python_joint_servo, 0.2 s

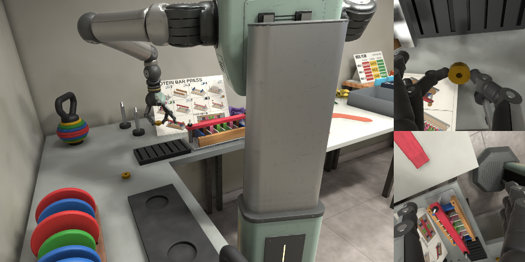R joints 121 39 -121 128 -67 12 -5, 421 -181 261, 0 0 -100, -100 -2 0, 126, tips 0 -76 145, 23 74 147, 0 74 147, -23 74 147. L joints 95 64 -118 107 -66 -5 52, 461 376 114, 1 0 -100, -18 98 0, 28, tips 0 24 144, 23 -79 144, 0 -22 146, -23 -83 144. Torso joints 902. Base. Camera -701 268 548, 92 -6 -39, -8 -100 -4
right.servo_j([2.114, 0.677, -2.119, 2.241, -1.170, 0.205, -0.096])
right.gripper.move(0.126)
right.move_thumb(0.000, -0.076, 0.145)
right.move_index(0.023, 0.074, 0.147)
right.move_middle(0.000, 0.074, 0.147)
right.move_ring(-0.023, 0.074, 0.147)
left.servo_j([1.663, 1.110, -2.062, 1.864, -1.156, -0.084, 0.908])
left.gripper.move(0.028)
left.move_thumb(0.000, 0.024, 0.144)
left.move_index(0.023, -0.079, 0.144)
left.move_middle(0.000, -0.022, 0.146)
left.move_ring(-0.023, -0.083, 0.144)
torso.move(0.902)
base.move(0.000, 0.000, 0.000)

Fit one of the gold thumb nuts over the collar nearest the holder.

right.servo_j([2.114, 0.678, -2.119, 2.242, -1.169, 0.204, -0.096])
right.move_thumb(0.000, -0.075, 0.145)
right.move_middle(0.000, 0.073, 0.147)
right.move_ring(-0.023, 0.073, 0.147)
left.servo_j([1.697, 1.077, -2.009, 1.983, -1.234, -0.070, 1.062])
left.gripper.move(0.013)
left.move_thumb(0.000, 0.014, 0.141)
left.move_index(0.023, -0.079, 0.145)
left.move_middle(0.000, -0.006, 0.141)
left.move_ring(-0.023, -0.088, 0.140)
